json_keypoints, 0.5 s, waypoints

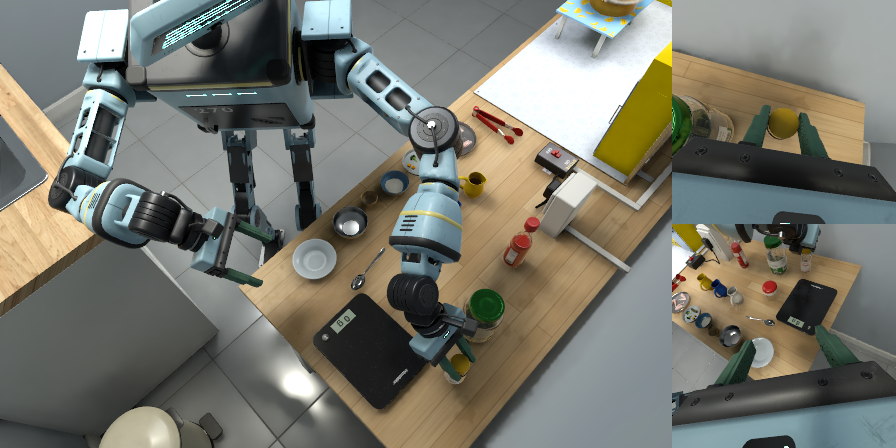R 548 119 1058, 7 73 -68, 100 -9 1, 84. L 709 507 899, 43 49 -76, 74 -67 -1, 38. Camera 937 337 1877, -49 -8 -87, -2 100 -8
{"right": {"points": [538.9, 31.0, 1139.2, 495.8, 123.7, 1057.7, 599.4, 114.3, 1058.7]}, "left": {"points": [656.8, 448.7, 989.6, 730.4, 487.3, 898.2, 687.5, 526.6, 898.8]}}

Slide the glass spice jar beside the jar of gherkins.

{"right": {"points": [538.9, 30.7, 1139.1, 495.8, 123.5, 1057.7, 599.3, 114.2, 1058.6]}, "left": {"points": [656.8, 448.7, 983.0, 716.3, 500.1, 891.8, 701.6, 513.6, 892.0]}}
